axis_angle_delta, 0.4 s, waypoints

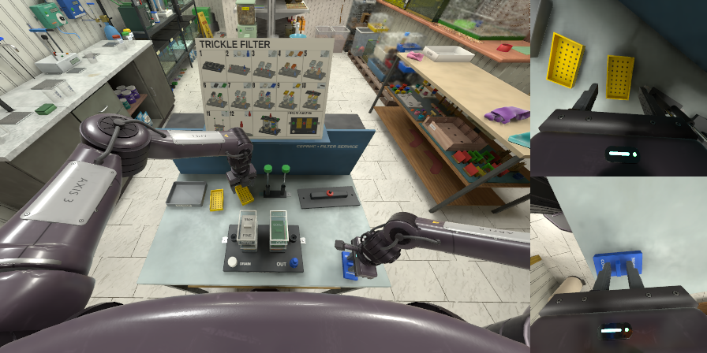R 270 -310 33, 0 0 -100, 98 -17 0, 28. L 568 96 83, 9 5 -99, 45 -89 0, 74. Base. Head 0 52. Camera 131 -2 725, 61 0 -79, 0 -100 0

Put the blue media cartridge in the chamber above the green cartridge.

right position: 0.0 0.0 0.0; rotation: -0.97 0.12 0.21 0.1; gripper: 0.0
left position: 0.0 0.0 0.0
base: 0.0 0.0 0.0
head: -0.1 0.0
